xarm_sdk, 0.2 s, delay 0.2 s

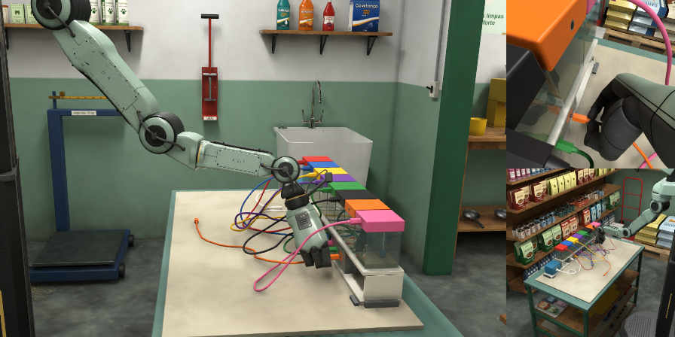R 674 -385 48, 47 18 -87, -29 -89 -34, 0, tips 18 47 128, 25 65 132, 8 53 86, -13 49 76. Base. Camera 31 -1440 595, 37 90 -24, 93 -37 2
arm.set_servo_cartesian([673.7, -385.2, 47.5, -158.4, -21.4, -26.3])
arm.set_gripper_position(0)
arm.move_thumb(18.3, 46.7, 128.4)
arm.move_index(24.7, 64.8, 131.7)
arm.move_middle(8.3, 52.6, 85.6)
arm.move_ring(-13.3, 49.2, 76.0)
base.move(0.0, 0.0, 0.0)

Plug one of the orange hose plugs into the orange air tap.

arm.set_servo_cartesian([677.6, -383.6, 52.2, -158.4, -21.5, -26.2])
arm.move_thumb(23.3, 53.7, 125.5)
arm.move_index(26.7, 57.0, 126.8)
arm.move_middle(8.3, 52.6, 84.7)
arm.move_ring(-13.3, 49.4, 75.5)
base.move(0.1, 0.0, 0.0)
